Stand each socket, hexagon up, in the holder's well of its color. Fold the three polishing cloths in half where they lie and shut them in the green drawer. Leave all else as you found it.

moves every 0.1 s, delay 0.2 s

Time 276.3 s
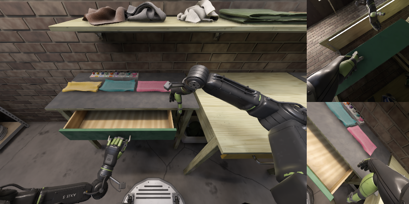C545 R530600342504599484473517595092t515493624i521600625m504600625r488601621l473599605e603566295 L457652311520549585489587452000t554400577i523433596m505445586r488446585l469439585e386603241 E500545

L499499489
L499500489
L500500489
L500499489
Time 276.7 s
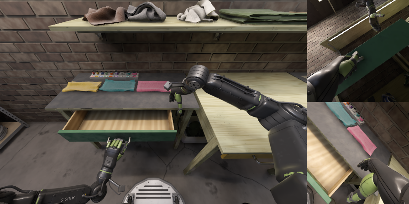C545 R530600342504599484473517595092t515493624i521600625m504600625r488601621l473599605e603566295 L457652309520549585489587452000t554400577i523433596m505445586r488447585l469439585e386603240 E500545

L499499489
L499500489
L500500489
L500499489
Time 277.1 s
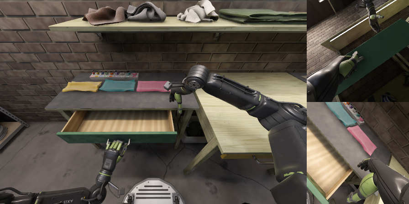C545 R530600342504599484473517595092t515493624i521600625m504600625r488601621l473599605e603566295 L457652307520549585489587452000t554400577i523433596m505445586r488447585l469439585e386603239 E500545

L499499489
L499500489
L499500489
L500499489
